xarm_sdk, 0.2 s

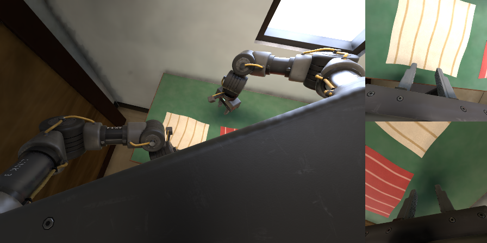R 411 -342 126, 0 0 -100, 98 21 0, 39. L 297 -41 109, 23 -18 -96, -63 -78 0, 40. Base. Head -20 66. Camera 106 -21 861, 38 -14 -91, -34 -94 0
right.set_servo_cartesian([411.2, -342.0, 125.7, -179.8, 0.0, 102.2])
right.set_gripper_position(298)
left.set_servo_cartesian([297.0, -41.3, 108.9, -179.8, -16.9, -39.0])
left.set_gripper_position(309)
base.move(0.0, 0.0, 0.0)
head.move(-19.9, 66.0)

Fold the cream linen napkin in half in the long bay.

right.set_servo_cartesian([427.1, -295.7, 125.5, -179.8, -0.1, 112.2])
left.set_servo_cartesian([297.1, -41.2, 108.9, -179.8, -16.9, -39.0])
head.move(-19.9, 65.9)
